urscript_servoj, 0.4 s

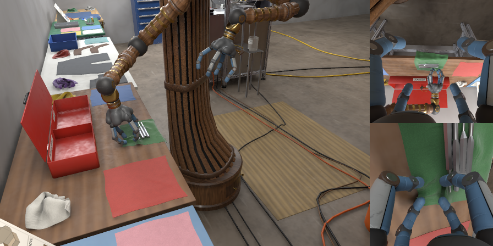R joints -12 -49 81 94 60 -90 -65, -72 -705 872, 17 14 -97, 98 -10 16, 50, tips 0 -33 176, 36 0 178, 0 36 178, -34 0 177. L joints -9 73 -98 117 72 -65 -47, 198 -319 1109, -28 -34 -90, 95 4 -31, 139, tips 0 80 179, 79 0 179, 0 -79 179, -79 0 179. Torso joints 532. Base. Camera 715 -1546 1599, -42 75 -51, 88 47 -3
servoj([-0.2034, -0.8491, 1.4090, 1.6332, 1.0499, -1.5635, -1.1305]) # right
rq_move(190) # right
set_thumb([0.000, -0.033, 0.176]) # right
set_index([0.036, 0.000, 0.178]) # right
set_middle([0.000, 0.036, 0.178]) # right
set_ring([-0.034, 0.000, 0.177]) # right
servoj([-0.1606, 1.2701, -1.7115, 2.0400, 1.2580, -1.1293, -0.8280]) # left
rq_move(74) # left
set_thumb([0.000, 0.080, 0.179]) # left
set_index([0.079, 0.000, 0.179]) # left
set_middle([0.000, -0.079, 0.179]) # left
set_ring([-0.079, 0.000, 0.179]) # left
set_torso([0.532])
set_base([0.000, 0.000, 0.0000])

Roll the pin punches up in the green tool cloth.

servoj([-0.2201, -0.8512, 1.4204, 1.6056, 1.0609, -1.5615, -1.1436]) # right
set_thumb([0.000, -0.034, 0.177]) # right
set_index([0.031, 0.000, 0.176]) # right
set_middle([0.000, 0.031, 0.176]) # right
set_ring([-0.032, 0.000, 0.176]) # right
servoj([-0.1625, 1.2704, -1.7106, 2.0381, 1.2590, -1.1298, -0.8280]) # left
rq_move(73) # left
set_index([0.080, 0.000, 0.179]) # left
set_ring([-0.080, 0.000, 0.179]) # left
set_base([0.000, 0.000, -0.0001])
